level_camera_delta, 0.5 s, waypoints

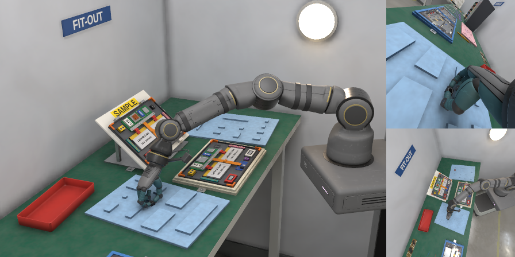R -138 756 1168, 7 100 -3, -69 3 -72, 5, tips 15 26 90, 15 51 91, 5 36 61. Base. Camera 764, -1 41 91, 100 3 0

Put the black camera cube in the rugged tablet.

R516471527500497500495t500505498i501495498m500500495 B500500500
